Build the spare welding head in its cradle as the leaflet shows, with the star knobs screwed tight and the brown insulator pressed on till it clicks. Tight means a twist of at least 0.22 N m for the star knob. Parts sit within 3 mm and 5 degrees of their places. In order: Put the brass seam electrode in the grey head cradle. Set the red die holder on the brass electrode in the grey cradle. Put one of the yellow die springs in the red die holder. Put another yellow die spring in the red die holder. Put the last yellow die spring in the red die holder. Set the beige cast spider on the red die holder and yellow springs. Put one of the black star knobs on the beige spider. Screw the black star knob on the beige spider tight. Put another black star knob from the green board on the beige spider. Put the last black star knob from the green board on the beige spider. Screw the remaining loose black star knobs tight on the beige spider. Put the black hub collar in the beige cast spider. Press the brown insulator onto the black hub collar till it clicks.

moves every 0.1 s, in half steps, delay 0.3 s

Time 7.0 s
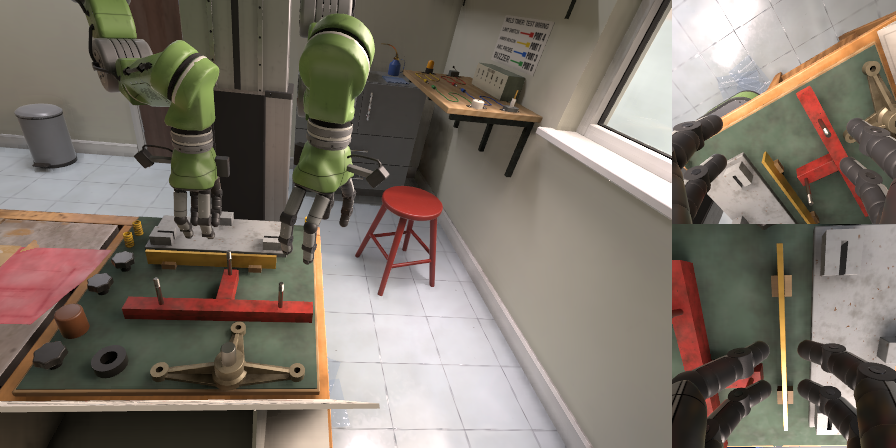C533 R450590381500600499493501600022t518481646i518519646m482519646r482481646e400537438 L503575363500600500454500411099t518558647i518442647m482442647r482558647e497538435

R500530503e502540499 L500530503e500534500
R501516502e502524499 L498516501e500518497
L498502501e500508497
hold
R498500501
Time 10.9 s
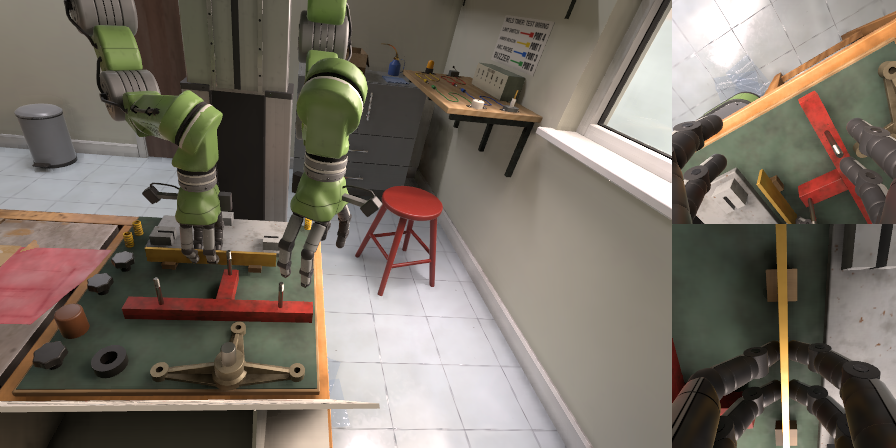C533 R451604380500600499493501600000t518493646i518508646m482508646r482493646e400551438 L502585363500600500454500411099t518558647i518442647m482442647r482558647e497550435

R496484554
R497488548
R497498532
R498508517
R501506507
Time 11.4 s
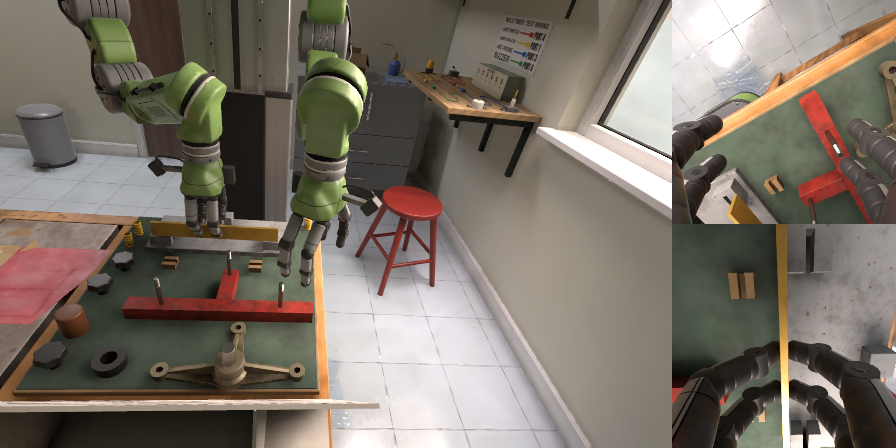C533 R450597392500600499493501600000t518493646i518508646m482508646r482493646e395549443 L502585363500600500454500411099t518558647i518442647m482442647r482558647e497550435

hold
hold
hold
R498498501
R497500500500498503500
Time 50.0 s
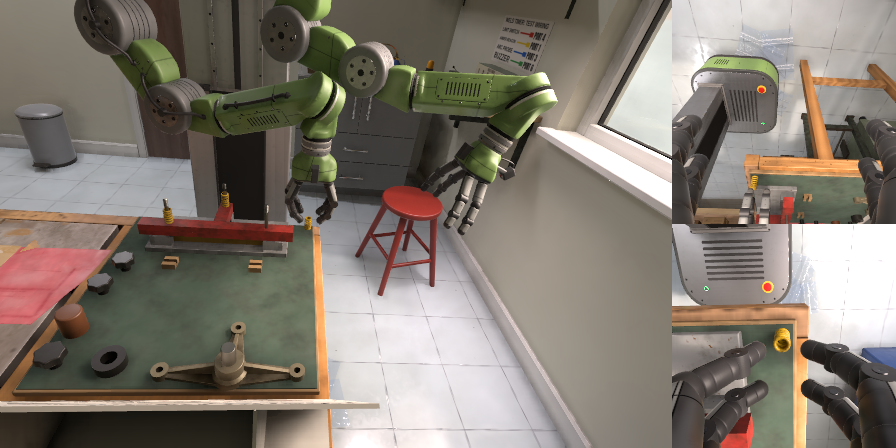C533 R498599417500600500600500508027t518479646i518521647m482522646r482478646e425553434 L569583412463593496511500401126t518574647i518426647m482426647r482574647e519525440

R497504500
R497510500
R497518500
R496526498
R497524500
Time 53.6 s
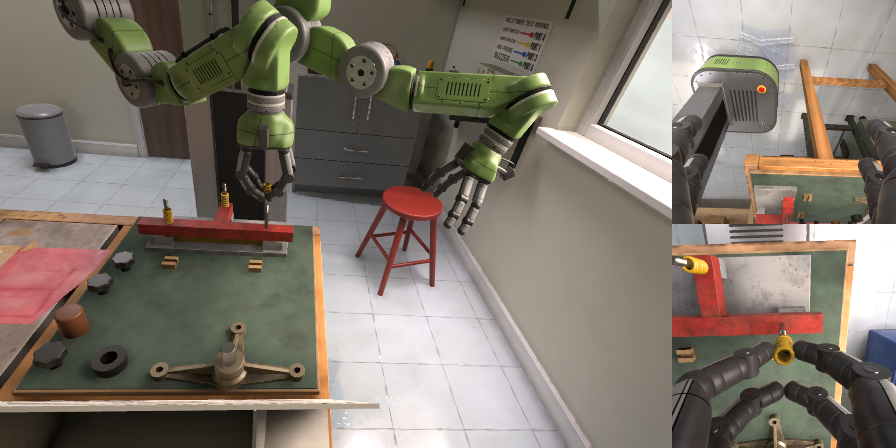C533 R477575393500600501600500507012t518486646i518514646m482507644r482492644e415540430 L569583412462593496511500401126t518574647i518426647m482426647r482574647e519525440

hold
R497502502
R497506502
R500508503
R500508503e498502501
R497508502e497498502
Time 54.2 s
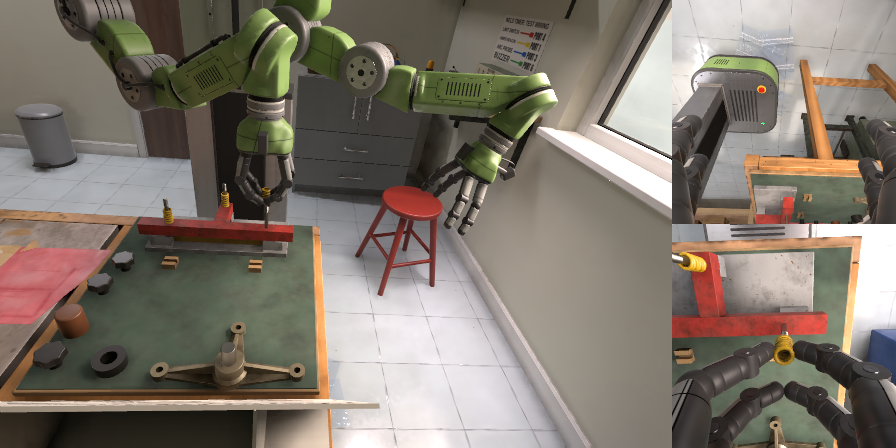C533 R477577393500600500600500507012t518486646i518514646m482507644r482492644e415541430 L569583412463593496511500401126t518574647i518426647m482426647r482574647e519525440

R497508502e498500501
Re500502500
hold
hold
R498500501
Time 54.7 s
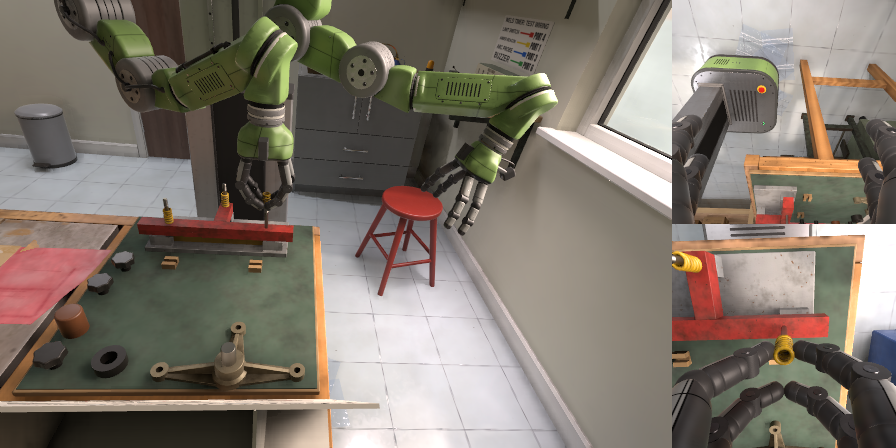C533 R477579393500600500600500507012t518486646i518514646m482507644r482492644e415542431 L569583412463593496511500401126t518574647i518426647m482426647r482574647e519525440

R498502501
R498510501
R498522501e497508502
R497538502e491510505
R497548502
R498544501
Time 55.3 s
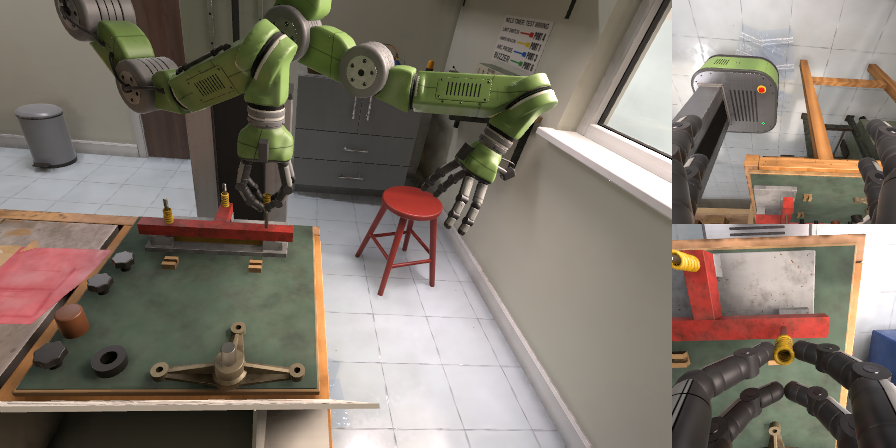C533 R477581393500600500600500507012t518486646i518514646m482507644r482492644e414543431 L569583412463593496511500401126t518574647i518426647m482426647r482574647e519525440

R497530500
R497514500
Rt500504499i500495499
Rt500501500i500498500
Rt500499500i500501500m500501500r500499500
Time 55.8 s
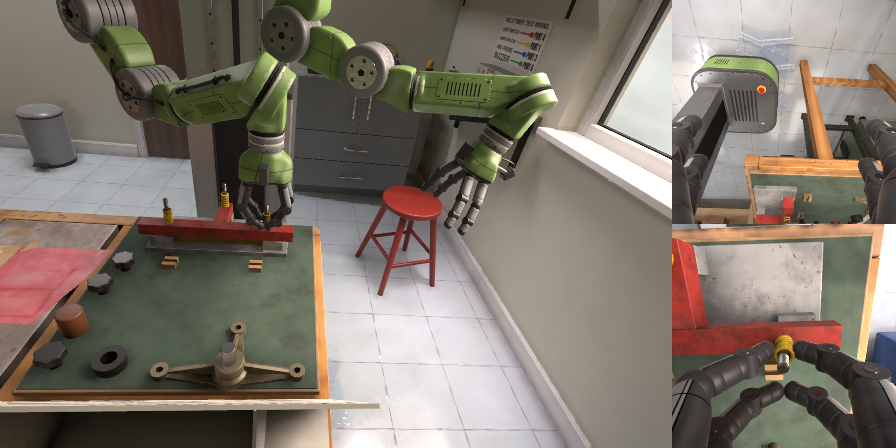C533 R477591393500600500600500507012t518486646i518514646m482507644r482492644e413547432 L569583412463593496511500401126t518574647i518426647m482426647r482574647e519525440

Rt500499500m500502500r500498500
Rt500498499i500502499m500503500r500497500
Rt500497499i500502499m500503500r500497500
Rt500495500i500505500m500507501r500493501
Rm500509502r500492502
Rt500497501m500509502r500492502
Rm500506502
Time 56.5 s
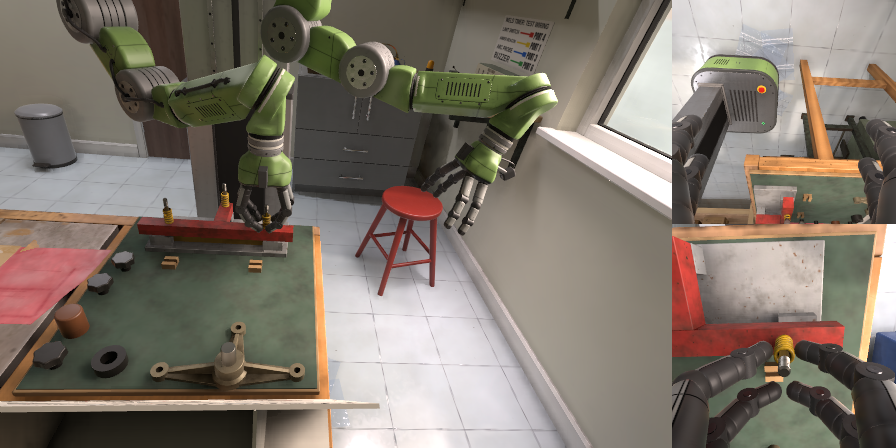C533 R477592393500600500600500507017t518483646i518517646m482510644r482489644e413547432 L569583412463593496511500401126t518574647i518426647m482426647r482574647e519525440

Rm500504501r500496501
hold
hold
R498484497500496500500
R497472487500490500500t500498500i500502500m500502500r500498500
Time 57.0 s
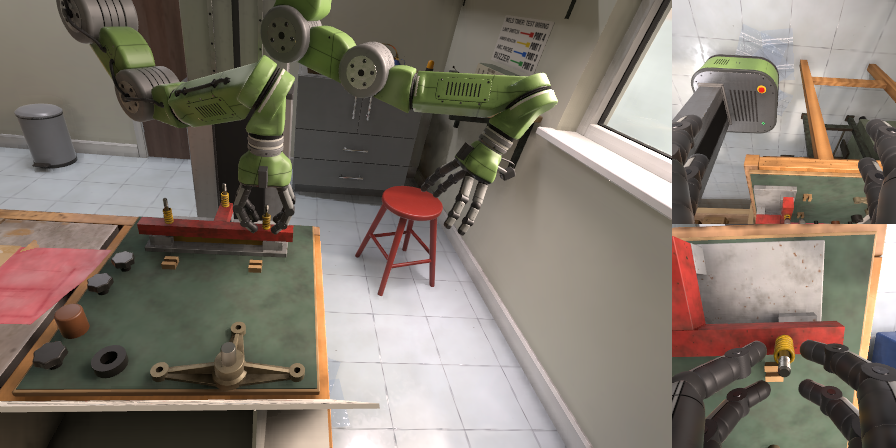C533 R477592393500600500600500507026t518479647i518521646m482520646r482480646e413547432 L569583412463593496511500401126t518574647i518426647m482426647r482574647e519525440

R497478454500468500500
R497490418500446500500t500497500i500503500m500503500r500497500
R497496396499432498500t500497500i500503500m500503500r500497500
R498498387499426498500i500503500m500503500r500497500
R496500384499424498500t500497500i500504500m500503500r500497500
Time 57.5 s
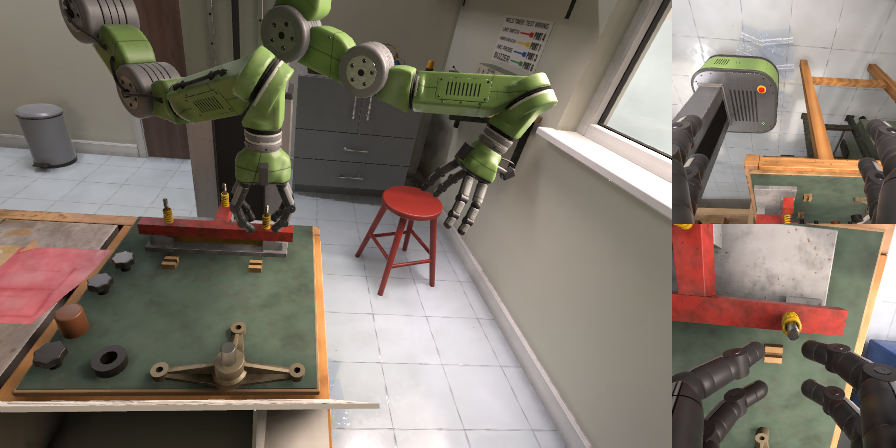C533 R476588386500600500597500524029t518477647i518522646m482522646r482477646e415545429 L569583412463593496511500401126t518574647i518426647m482426647r482574647e519525440

R496498384497424500500m500503500r500497500
R496496384497422500500t500497500i500504500m500504500r500496500
R497498386497422500500t500497500
R497500386498422497500t500496500i500503500m500504500r500496500
R497504388498426497500
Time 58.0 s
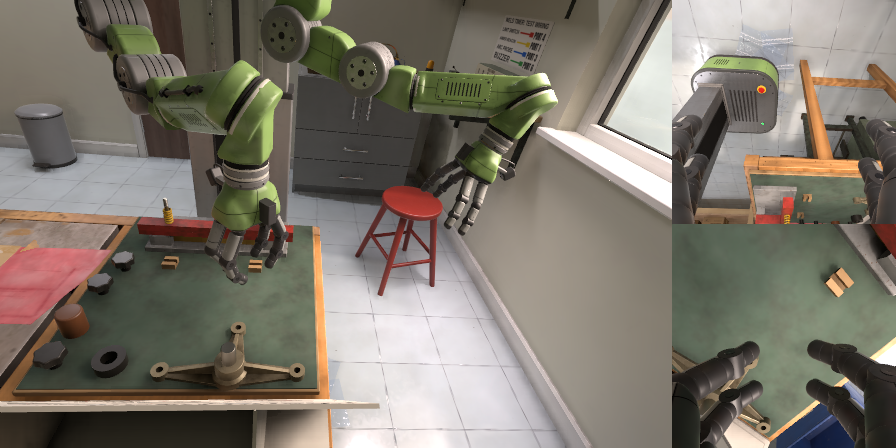C533 R476588354499600501558499582038t518473647i518527646m482527646r482473646e424537412 L569583412463593496511500401126t518574647i518426647m482426647r482574647e519525440

R498530413496442498500t500498500i500503500
R499554443496462498500
R499554476496482498500m500501500r500499500
R498538494
R500520503
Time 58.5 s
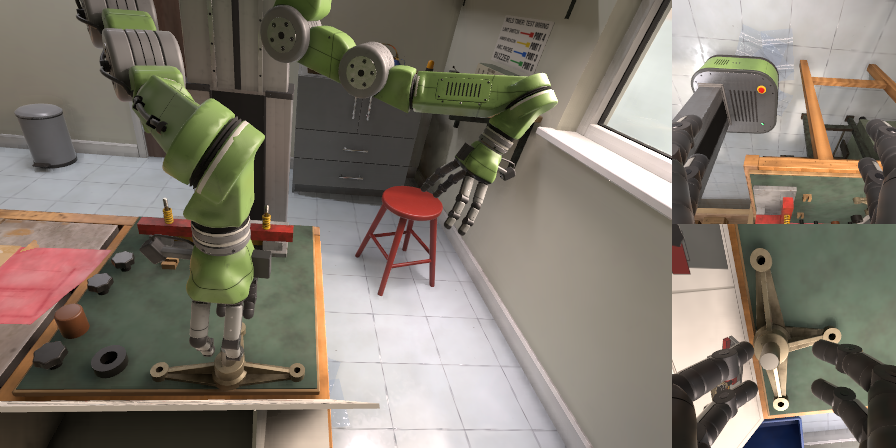C533 R476593326499600502498498600047t518469647i518531646m482531646r482469646e432525390 L569583412463593496511500401126t518574647i518426647m482426647r482574647e519525440

hold
hold
hold
R498504501
R498510501
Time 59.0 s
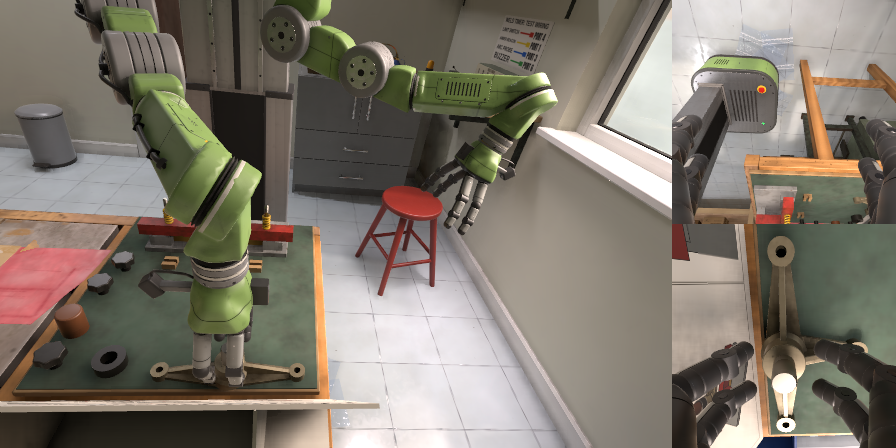C533 R476600324500600500493500600048t518468647i518532646m482532646r482468646e433526388 L569583412463593496511500401126t518574647i518426647m482426647r482574647e519525440

R498518501
R498522504499500498500
R498522504
R497516502
R498506501
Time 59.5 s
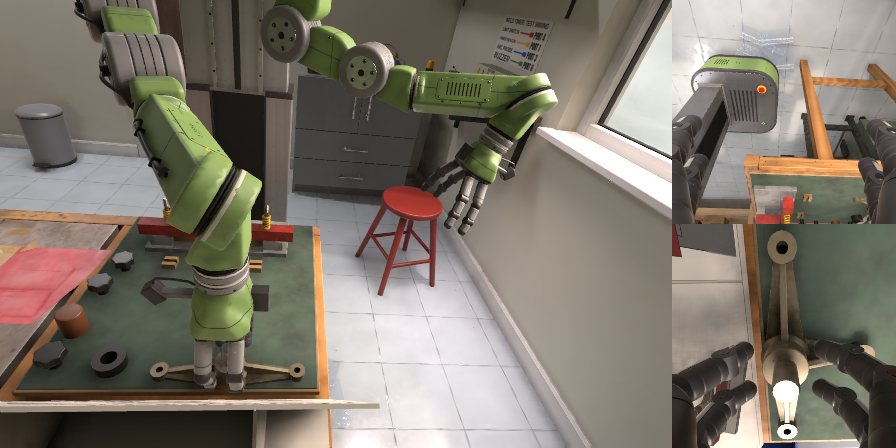C533 R476604324500600500493500600048t518468647i518532646m482532646r482468646e434526387 L569583412463593496511500401126t518574647i518426647m482426647r482574647e519525440

hold
hold
Rt500503500i500498500m500497500r500502500
Rt500505500i500496500m500495500r500505500
R497500502t500505500i500496500
Rt500505500i500496500m500495500r500505500
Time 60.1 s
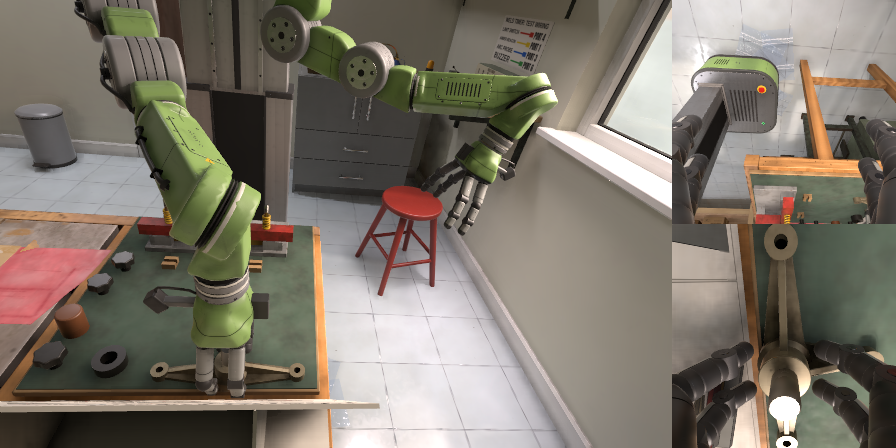C533 R476607324501600500493500600048t518468647i518532646m482532646r482468646e434527387 L569583412463593496511500401126t518574647i518426647m482426647r482574647e519525440

Rt500505500i500496500m500495500r500504500
Rt500505500i500496500m500495500r500504500
Rt500505500i500496500m500495500r500504500
Rt500503500i500496500m500495500r500504500
Rt500500499i500496500m500495500r500504500
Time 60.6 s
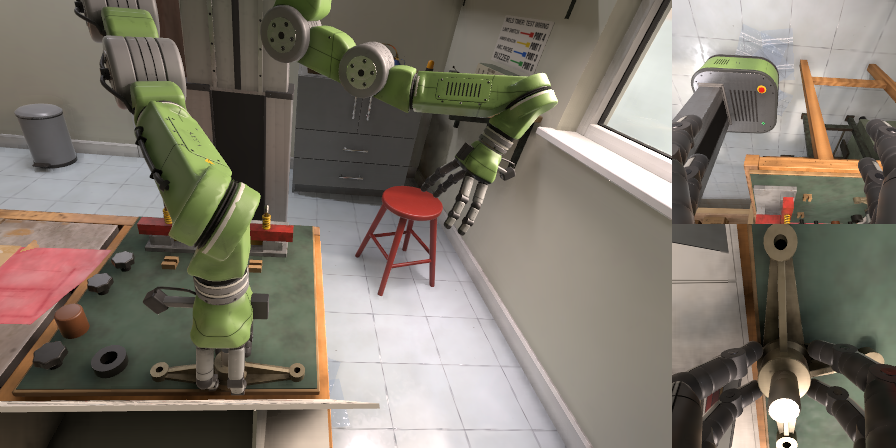C533 R476607324501600500493500600034t518477647i518527646m482525646r482475646e434527387 L569583412463593496511500401126t518574647i518426647m482426647r482574647e519525440

Ri500496500m500501500r500504500
Ri500501500r500501500
Rt500511497i500488496m500486495r500513496
Rt500521493i500474489m500471488r500526489
Rt500523491i500469486m500468485r500530485
hold
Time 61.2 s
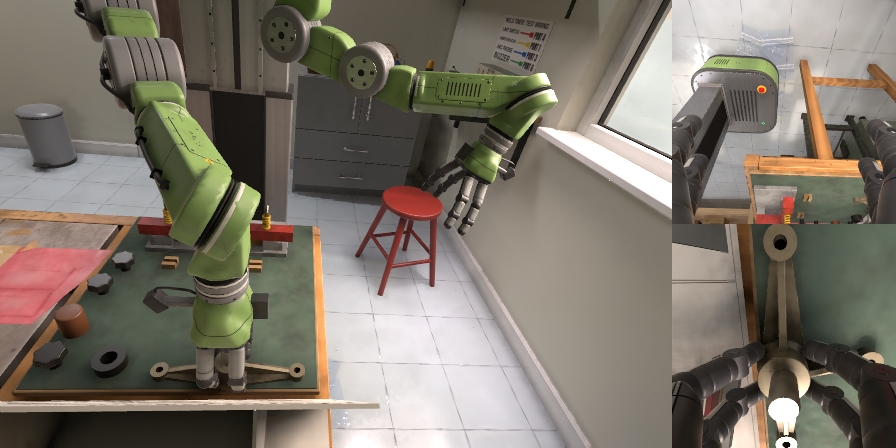C533 R476607324501600500493500600029t518477646i518523647m482522647r482479647e434527387 L569583412463593496511500401126t518574647i518426647m482426647r482574647e519525440

Rt499523489i500468484m500467483r500532483
Rt499524489i500466483m500465482r500533483
hold
R497496502
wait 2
R498488504
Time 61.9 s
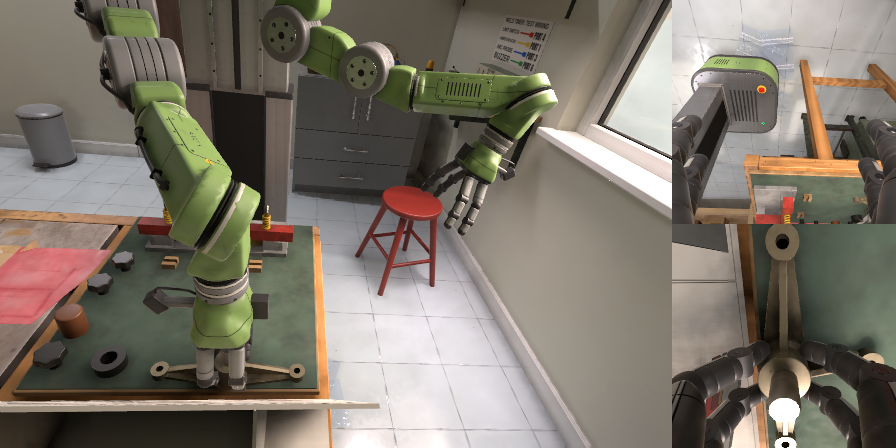C533 R476607324501600500493500600023t519482646i518520646m482519646r482482646e434527387 L569583412463593496511500401126t518574647i518426647m482426647r482574647e519525440

R496478511
R489472534
R481466558
R475462575503500500500
R473460582
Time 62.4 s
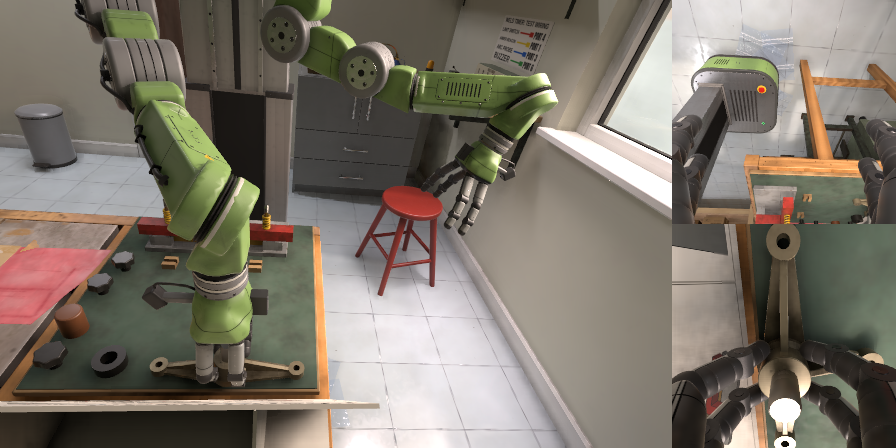C533 R476605325501600500493500600023t519482646i518521646m482519646r482482646e433528389 L569583412463593496511500401126t518574647i518426647m482426647r482574647e519525440

R472460588
R472460588
R474462587
R472462585
R472460588
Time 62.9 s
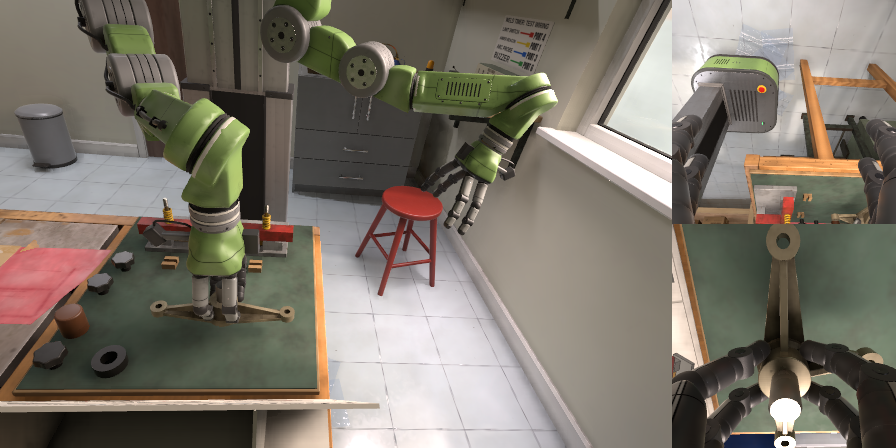C533 R469595345501600500493500600022t519482646i518520646m482519646r482482646e423537407 L569583412462593496511500401126t518574647i518426647m482426647r482574647e519525440

R472460588504500502500
R472460588t498522489i501466482m501465481r501533482
R472462588
R472462588
R471462586504500502500
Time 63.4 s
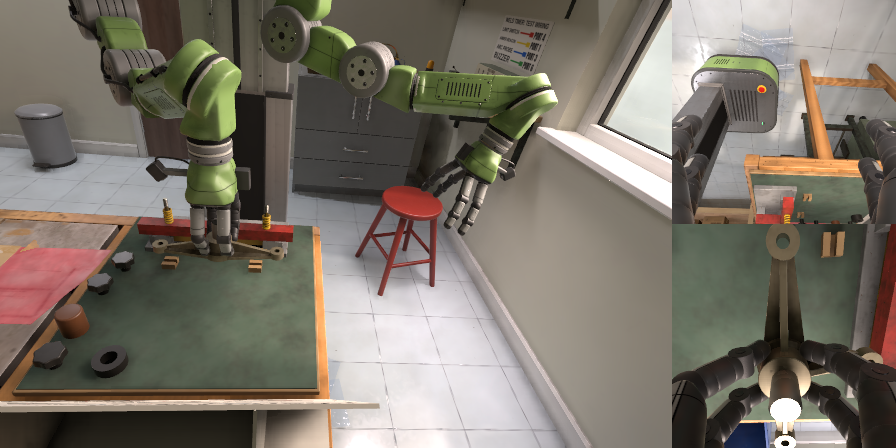C533 R462584368501600500493500600022t520482646i518520646m482518646r482482646e411538425 L569583412462593496511500401126t518574647i518426647m482426647r482574647e519525440

R473470579
R477484568
R486504541503500500500t498522490i501465482m501465481r501533482e474490522
R495520514e489498509 L498498501
R500516503i501465482m501465481r501533482e498504501
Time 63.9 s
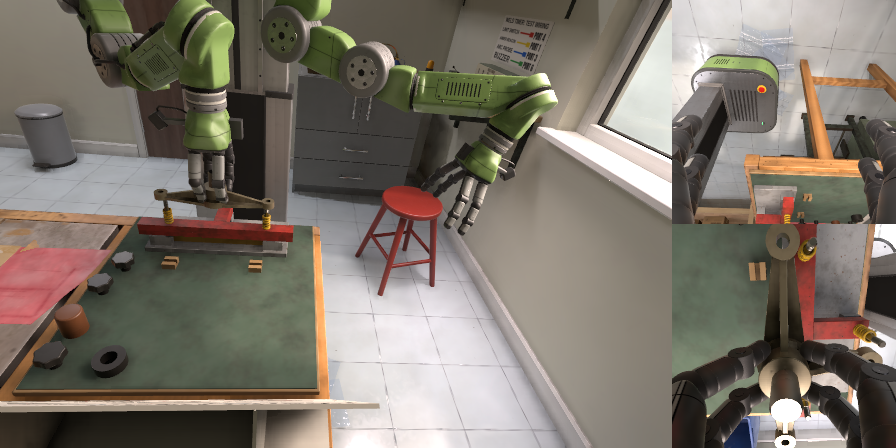C533 R454574391501600501493499600022t519482645i518520646m482518646r482482646e399534440 L569583412462593496511500401126t518574647i518426647m482426647r482574647e520525440

R498504501i501465482m501465481r501533482
Ri501465482m501465481r501533482
Ri501465482m501465481r501533482
Ri501465482m501465481r501533482
Ri502465482m502465481r502533482
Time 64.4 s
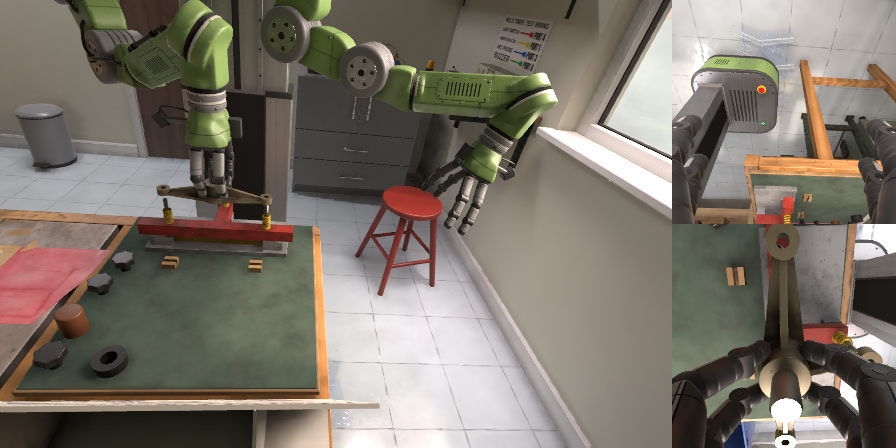C533 R453577396501600502493498600022t519482645i518520646m482518646r482482646e395534443 L569583412463593496511500401126t518574647i518426647m482426647r482574647e519525440

Ri502465482m502465481r502533482
Ri502465482m502465481r502533482
R498500501i502465482m502465481r502533482
Ri502465482m502465481r502533482
Ri502465482m502465481r502533482
Ri502465482m502465481r502533482
Rt498521491i502465482m502465481r502533482
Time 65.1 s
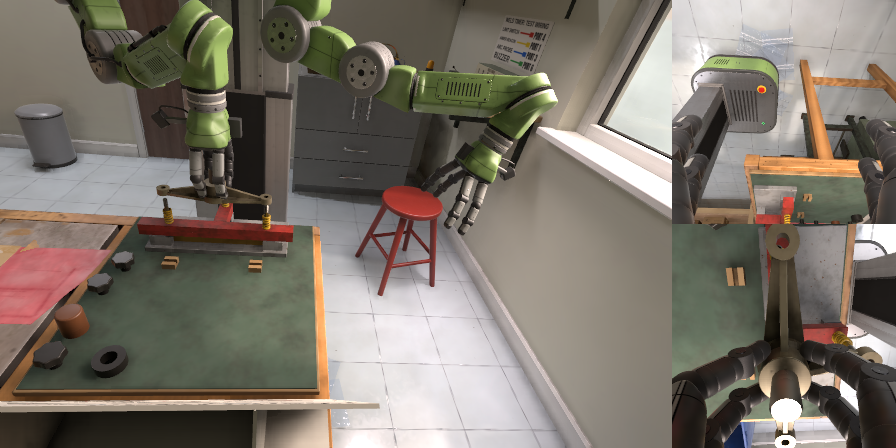C533 R453577396500600502493498600022t519482645i518520646m482518646r482482646e395534443 L569583412463593496511500401126t518574647i518426647m482426647r482574647e519525440

Ri502465482m502465481r502533482
R500498500i502465482m502465481r502533482
Ri502465482m502465481r502533482
R497500500500498497500i502465482m502465481r502533482
R497500500i502465482m502465481r502533482
R500500500i502465482m502465481r502533482
R500500500499500498500i502465482m502465481r502533482
Ri502465481m502465480r502533481
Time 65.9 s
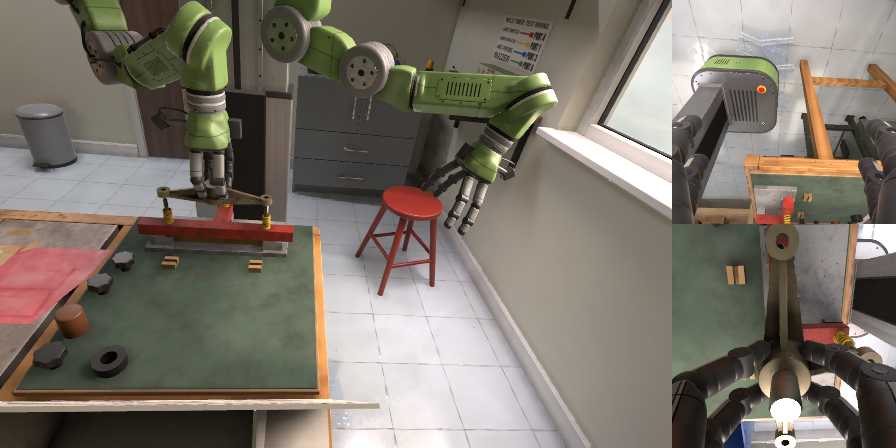C533 R453578396501600502493498600022t520482646i518520646m482518646r482482646e395535443 L569583412463593496511500401126t518574647i518426647m482426647r482574647e519525440

Ri502465481m502465480r502533481
Ri502465482m502465481r502533482
Ri502465482m502465481r502533482
Ri503465481m503465480r503533481
Ri503465481m503465480r503533481
Ri503465481m503465480r503533481
Ri503465481m503465480r503533481
R497500502500498500500i503465481m503465480r503533481
R497502502i503465481m503465480r503533481
R498502501i503465481m503465480r503533481
R498502501i503465481m503465480r503533481
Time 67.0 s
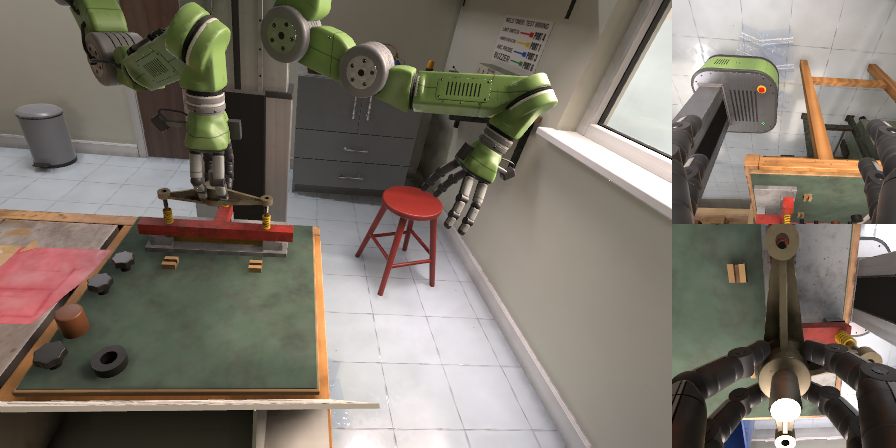C533 R453578396502600502492498600022t520482646i518520646m482518646r482482646e395535443 L569583412463593496511500401126t518574647i518426647m482426647r482574647e519525440

R498502501i503465481m503465480r503533481
R498504501i503465481m503465480r503533481
R498508501i503465481m503465480r503533481
R498506501i503465481m503465480r503533481
Ri503465481m503465480r503533481
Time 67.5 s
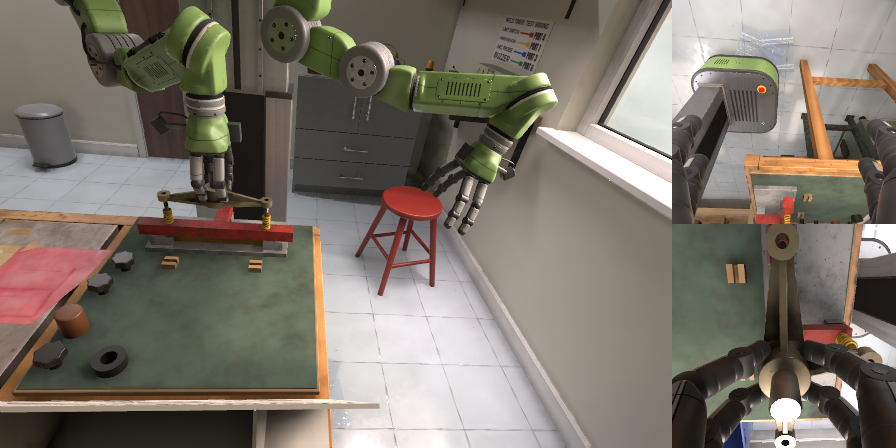C533 R453579396502600502492498600022t520482646i518520646m482518646r482482646e395536443 L569583412463593496511500401126t518574647i518426647m482426647r482574647e519525440

R498498501i503465481m503465480r503533481
Ri503465481m503465480r503533481
Rt497521491i503465481m503465480r503533481
R498502501i503465481m503465480r503533481
R498510501i503465481m503465480r503533481
R497516502i503465481m503465480r503533481
R497516502i504465481m503465480r504533481
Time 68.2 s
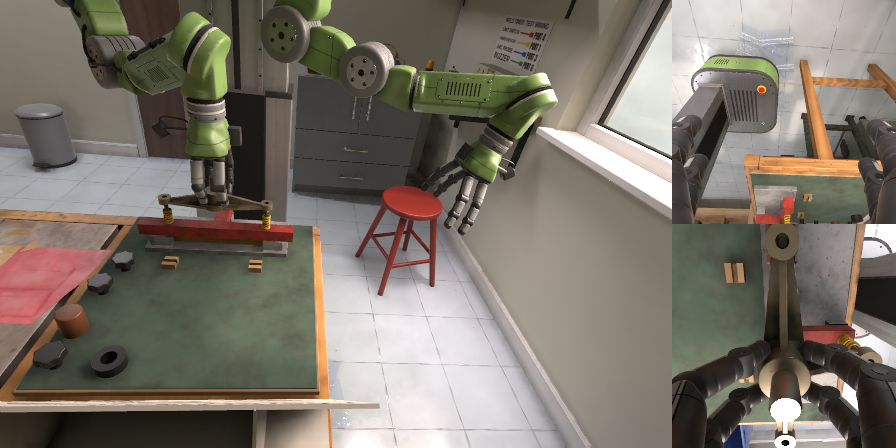C533 R453581396502600502492498600022t519482646i518520646m482518646r482482646e395537443 L569583412463593496511500401126t518574647i518426647m482426647r482574647e519525440

R498512501i504465481m504465480r504533481
R498504501i504465481m504465480r504533481
Ri504465481m504465480r504533481
Ri504465481m504465480r504533481
Ri504465481m504465480r504533481
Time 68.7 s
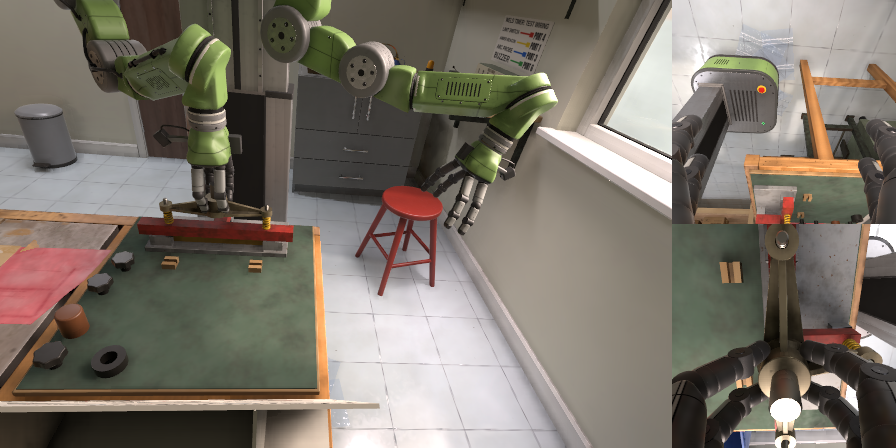C533 R453585396502600502492498600022t519482646i518520646m482518646r482482646e394539443 L569583412463593496511500401126t518574647i518426647m482426647r482574647e519525440

R498500501t499511496i502481492m502481492r502518492
Rt500499500i500499500m500499500r500501500
Ri500501500m500501500r500499500
Rt500499500i500502500m500502500r500498500
Rt500498500i500502500m500502500r500498500
Rt499497500i500502500m500502500r500498500
Rt499491500i500509500m500510500r500490500
Rt499485500i500515500m500515500r500485500
Rt499489500i500510500m500512500r500489500
Rt500495500i500504500m500505500
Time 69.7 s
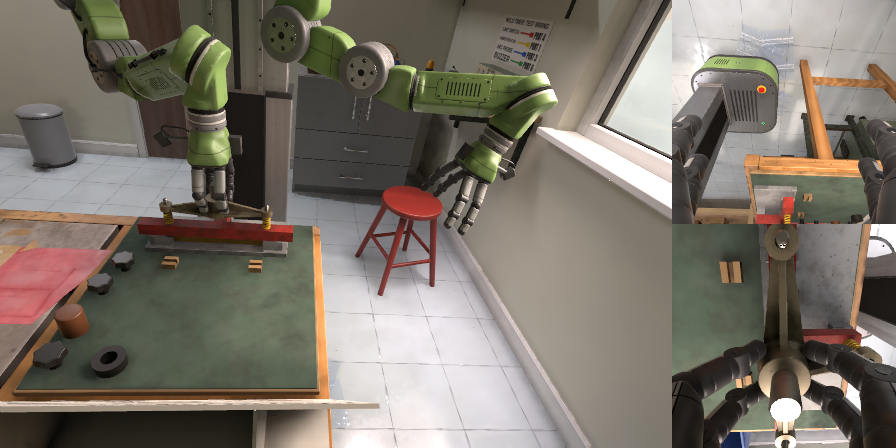C533 R453585396502600502492498600029t519478646i518523646m482522646r482479646e394539443 L569583412463593496511500401126t518574647i518426647m482426647r482574647e519525440

hold
hold
Rt500501500
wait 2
R498484501
R497466502
R496440501
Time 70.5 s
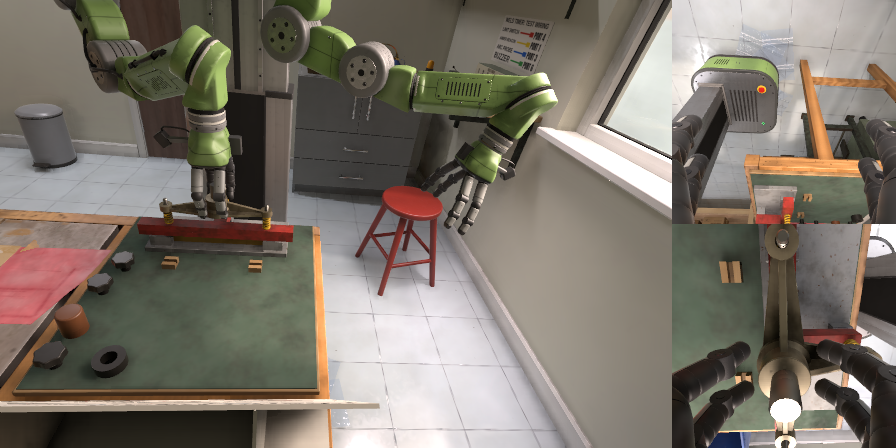C533 R453585396502600502492498600052t519466646i518535646m482534647r482466646e394539443 L569583412463593496511500401126t518574647i518426647m482426647r482574647e519525440

R490424497500494500500t500501500i500498500m500498500r500502500
R465452481500464500500t500503500i500495500m500494499r500505500e500474503
R437494465498434501500t500501500i500498500m500498500r500502500e493496513
R422522455496420501500t500503500i500496500m500496500r500504500e492508519
R418536453496414501500t500508499i500490498m500490498r500510498e494506522
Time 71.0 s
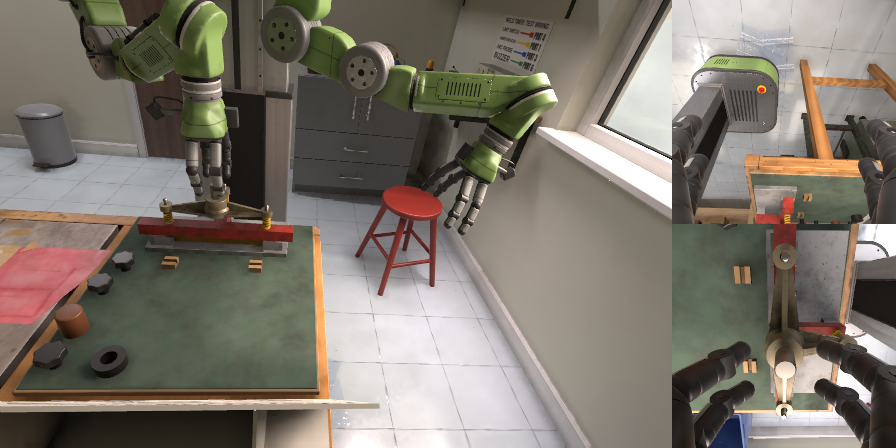C533 R451571395503600502486499599051t519467646i518534646m482533647r482467646e395533443 L569583412462593496511500401126t518574647i518426647m482426647r482574647e519525440

R416544454497412502500t500500501i500499500m500499500r500501500e501504517
R416544454497414502500t500504499i500493499m500493499r500507499e506510511 Le500498500
R418544453497414502500t500499500i500502501m500503501r500497501e509508505
R422548455497418502500m500502501r500499501e510504500
R444564467497440502500t500499501r500497501
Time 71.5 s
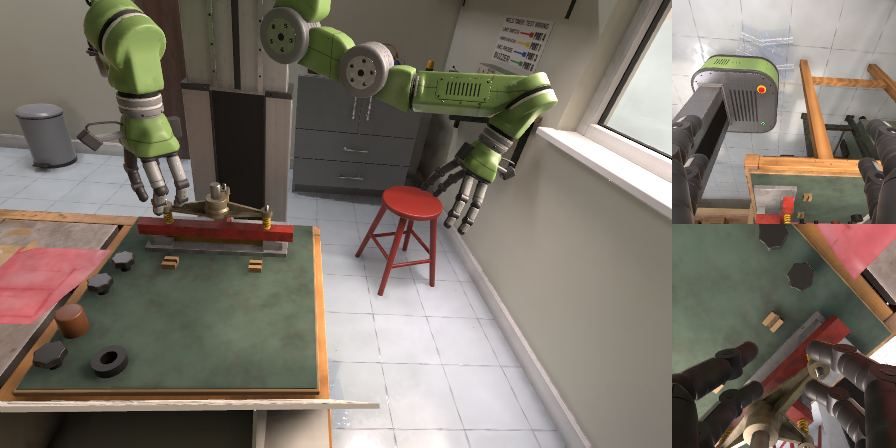C533 R430579383501600501420500560039t519471646i518527646m482526646r482473646e394533448 L569583412463593496511500401126t518574647i518426647m482426647r482574647e519525440

R468576482497468502500t500500501
R485564494497486500500
R494542499
R498522501
hold
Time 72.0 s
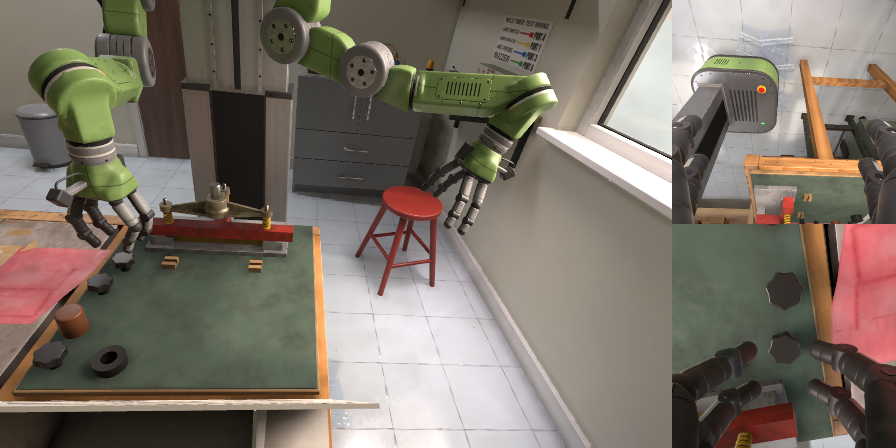C533 R416596374500600501401500511040t519472647i518528646m482528647r482472646e396537447 L569583412463593496511500401126t518574647i518426647m482426647r482574647e519525440

hold
hold
R498504501
R500508503
R500516503498500501500
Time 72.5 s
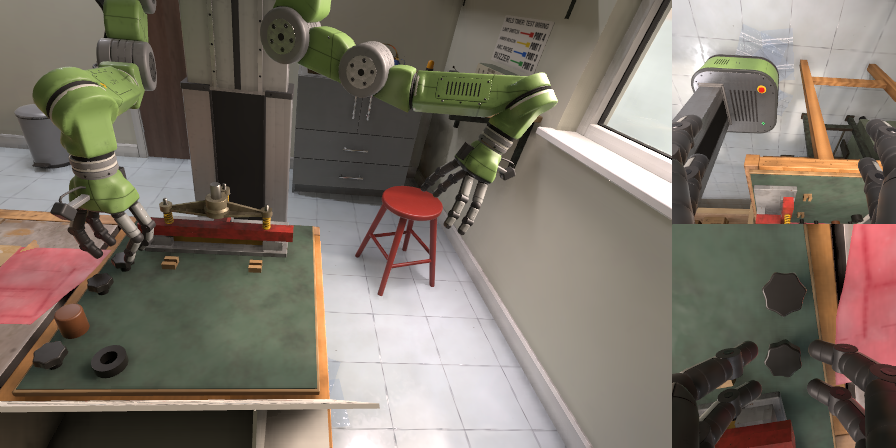C533 R415600374500600500401500510040t519472647i518528646m482528647r482472647e396539448 L569583412463593496511500401126t518574647i518426647m482426647r482574647e519525440

R500524503
R500522503
R498516501
R498508501
hold
